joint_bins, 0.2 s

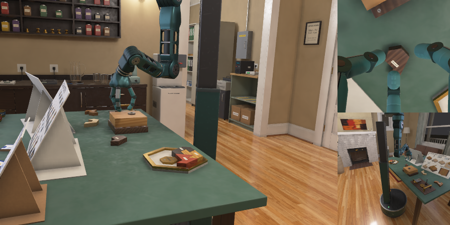R joints -59 -8 119 -42 -105 -106, 271 174 141, 0 0 -100, -87 49 0, 39, tips 0 -22 153, 34 20 153, -19 11 153. Torso joints 837. Base. Camera -51 1437 386, 8 -98 -20, -100 -9 3

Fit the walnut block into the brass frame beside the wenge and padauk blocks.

128 128 128 128 128 128 66 128 128 128 128 128 128 128 128 128 128 144 129 145
